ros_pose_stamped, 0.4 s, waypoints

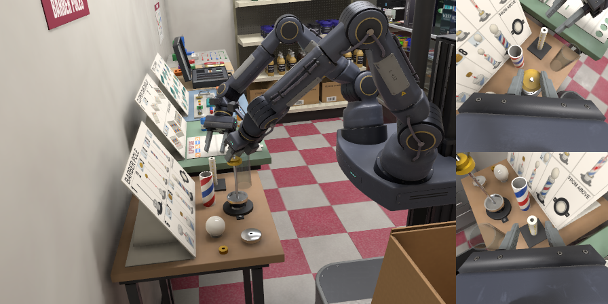R 613 -124 937, 33 65 -68, 89 -45 0, 50. L 560 58 991, 36 -53 -77, -83 -56 -1, 31. Base. Camera 628 1132 1504, -4 -91 -42, -99 9 -8
right_pose: {position: {x: 0.6132, y: -0.1237, z: 0.9372}, orientation: {x: -0.780, y: -0.481, z: -0.341, w: 0.209}}
right_gripper: {position: 0.0496}
left_pose: {position: {x: 0.5601, y: 0.0575, z: 0.9905}, orientation: {x: 0.830, y: -0.442, z: 0.302, w: 0.158}}
left_gripper: {position: 0.0312}
base: {forward: 0.0000, left: 0.0000, turn_left: 0.000}

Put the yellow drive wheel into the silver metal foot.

right_pose: {position: {x: 0.6130, y: -0.1238, z: 0.9374}, orientation: {x: -0.780, y: -0.481, z: -0.341, w: 0.209}}
left_pose: {position: {x: 0.5607, y: 0.0576, z: 0.9210}, orientation: {x: 0.830, y: -0.440, z: 0.302, w: 0.161}}
left_gripper: {position: 0.0242}
